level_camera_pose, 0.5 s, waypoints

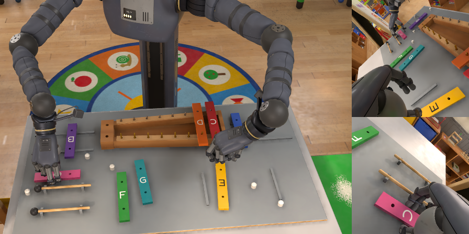R -358 1079 829, 0 100 1, 9 1 -100, 35, tips 15 22 124, 23 72 125, 6 72 125, -10 40 66, -22 39 59. L 150 964 799, 0 100 0, 100 0 -1, 35, tips 16 -22 124, 23 -72 126, 6 -72 125, -10 -40 66, -21 -39 60. Camera 1104, 1 71 71, 100 -1 0
R410770457500600501509501400035t500500500i500500500m500500500r500500500l500500500 L538741450500600500600500499035t500500500i500500500m500500500r500500500l500500500

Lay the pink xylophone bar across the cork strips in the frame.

R411771457500600501509501400030t500505500i500496500m500494500 L538741450500600500600500499034r500500499l500500499
